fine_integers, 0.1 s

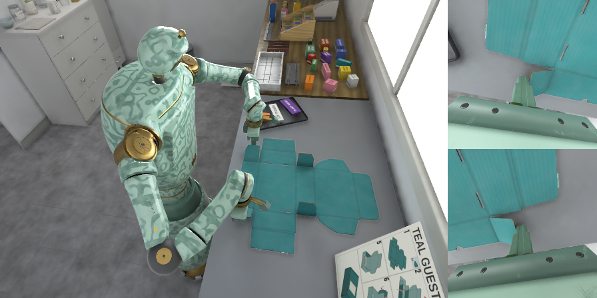R 405 -240 46, 1 2 -100, 3 -100 -2, 0. L 395 141 46, -1 0 -100, 4 -100 0, 0. Base. Camera 510 -737 927, -20 67 -72, 98 21 -7
40476,-23953,4570,-31247,-480,-91,0,39516,14095,4557,-31377,-655,83,0,0,0,0

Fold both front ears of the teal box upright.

40420,-23561,4823,-31228,-474,-92,39,39513,14076,4531,-31390,-661,92,0,5,-1,0
